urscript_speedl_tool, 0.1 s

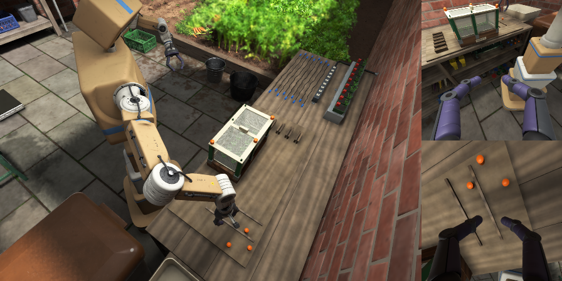R 109 943 299, 15 99 -2, -86 12 -49, 34, tips 0 -25 146, 0 25 146. L -184 833 1236, 37 51 -77, -90 0 -43, 38, tips 0 28 146, 0 -27 146. Base. Camera 1073, 3 79 61, 100 -4 0

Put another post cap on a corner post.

speedl(in_tool([0.157, 0.082, 0.153, -0.27, 0.58, -0.24]), a=5) # right
rq_move(188) # right
set_thumb([0.000, 0.000, 0.000]) # right
set_index([0.000, 0.000, 0.000]) # right
speedl(in_tool([0.000, 0.000, 0.000, 0.00, 0.00, 0.00]), a=5) # left
rq_move(177) # left
set_thumb([0.000, 0.000, 0.000]) # left
set_index([0.000, 0.000, 0.000]) # left
set_base([0.000, 0.000, 0.00])
